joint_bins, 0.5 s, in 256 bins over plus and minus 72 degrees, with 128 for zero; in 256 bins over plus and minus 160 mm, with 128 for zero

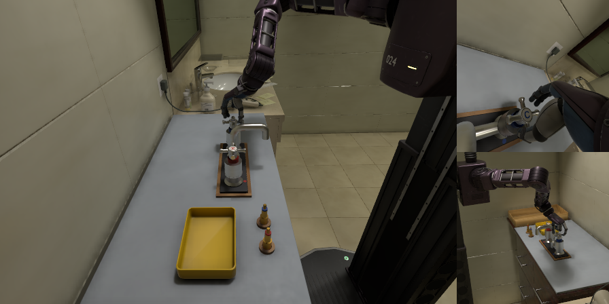R joints 103 50 -140 121 -137 76 -42, 438 -274 972, 0 0 -100, 63 -77 0, 50, tips 12 8 105, 20 71 106, 5 71 105, -8 34 56, -18 33 50. Torso joints 784. Base. Camera 504 477 1321, -5 -84 -54, -100 8 -3

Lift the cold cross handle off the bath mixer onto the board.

124 127 128 125 125 127 130 158 128 128 128 128 128 128 128 128 128 128 128 128 128 128 128 128 128 128 128
